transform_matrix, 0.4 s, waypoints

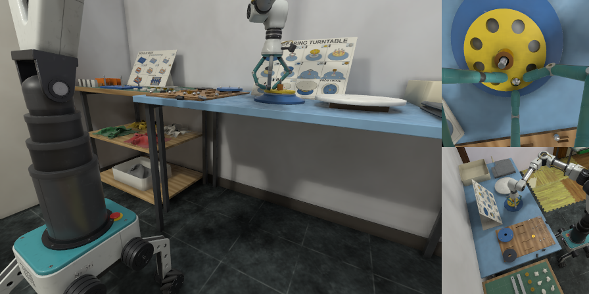R 606 -390 804, 0 0 -100, -74 67 0, 28, tips 0 -20 167, 18 10 167, -17 10 168. Base. Camera -245 -678 879, 81 49 -33, 52 -85 2
matrix: -0.670 -0.743 0.001 0.606 -0.743 0.670 -0.001 -0.390 0.000 -0.001 -1.000 0.804; gripper: 0.028; thumb: 0.000 -0.020 0.167; index: 0.018 0.010 0.167; middle: -0.017 0.010 0.168
base: 0.000 0.000 0.000

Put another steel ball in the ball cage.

matrix: -0.670 -0.743 0.001 0.600 -0.743 0.670 -0.001 -0.371 0.000 -0.001 -1.000 0.834; thumb: 0.000 -0.020 0.168; middle: -0.018 0.010 0.167
